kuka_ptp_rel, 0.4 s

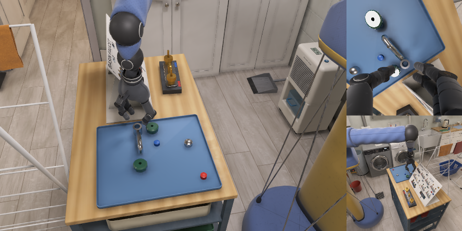R joints 97 37 -128 99 -62 -2 -160, 744 -296 102, -1 -9 -100, 65 -76 6, 45, tips 0 -35 177, 15 33 178, -15 33 178. Torso joints 915. Camera 881 475 837, -25 -68 -69, -94 34 0

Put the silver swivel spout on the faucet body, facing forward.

PTP_REL {A1 -0.93, A2 -0.17, A3 -0.13, A4 -0.70, A5 0.62, A6 -0.44, A7 -0.38}
GRIP(45.6)
